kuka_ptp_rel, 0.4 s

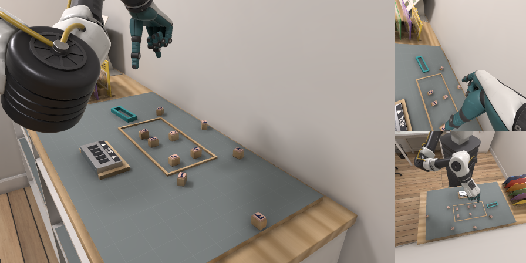R joints 8 57 123 48 -82 27, 453 -387 259, 0 0 -100, 100 0 0, 72, tips 15 -12 123, 15 106 124, 6 44 74, -10 40 66, -21 39 60. Torso joints 448. Base. Camera -212 -745 440, 85 29 -45, 34 -94 2

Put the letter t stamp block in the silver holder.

PTP_REL {A1 -0.38, A2 0.65, A3 -0.04, A4 0.36, A5 0.69, A6 0.27}
GRIP(71.7)
SET_base({forward 16.4, left 6.2, turn_left 4.64})
